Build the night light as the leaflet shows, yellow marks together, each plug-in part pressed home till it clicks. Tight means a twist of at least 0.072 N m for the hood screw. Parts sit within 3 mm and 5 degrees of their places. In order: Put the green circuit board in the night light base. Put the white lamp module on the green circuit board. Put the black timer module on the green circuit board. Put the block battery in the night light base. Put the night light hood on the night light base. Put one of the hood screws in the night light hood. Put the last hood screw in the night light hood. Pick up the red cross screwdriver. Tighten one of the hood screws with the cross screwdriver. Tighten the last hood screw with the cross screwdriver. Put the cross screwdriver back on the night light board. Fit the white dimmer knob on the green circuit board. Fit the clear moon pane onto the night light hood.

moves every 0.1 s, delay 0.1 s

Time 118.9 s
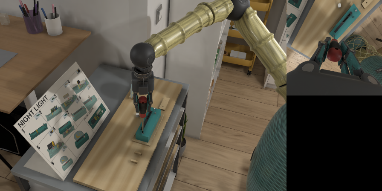C541 R497699460501600500600499497031e590630535

R500503501500557500500e510474480
R501503499501558500500e510473477
R502503499501559500500
R500503499501559499500e511471470
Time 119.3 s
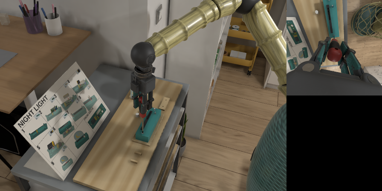C541 R497699460500600499563499422031e595618528

R501503500500560499500
R501502500500560499500e511472465
R501502500500560499500
R501502500500560499500e509474456
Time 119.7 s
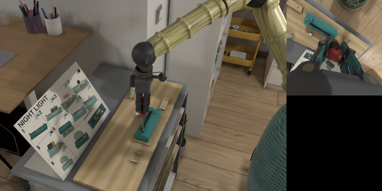C541 R497699460499600498479498402031e601606515

R501502498501560499500
R501502498501556499500e507478452
R501502498501547499500
R501502500500534499500
